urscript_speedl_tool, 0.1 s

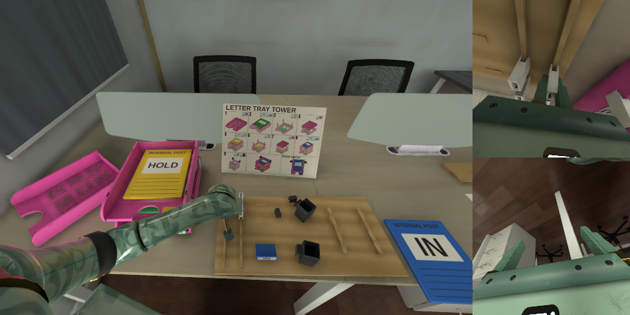R 345 680 -88, 14 91 39, -94 1 33, 110. L -37 612 365, 1 90 43, -100 0 2, 15. Base. Head 20 44. Camera 1405, 0 69 72, 100 0 0

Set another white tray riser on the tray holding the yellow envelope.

speedl(in_tool([0.000, 0.000, 0.000, 0.00, 0.00, 0.00]), a=5) # right
rq_move(0) # right
speedl(in_tool([-0.082, 0.010, -0.151, 0.00, 0.00, 0.00]), a=5) # left
rq_move(254) # left
set_base([0.000, 0.000, 0.00])
set_head([0.00, 0.00])
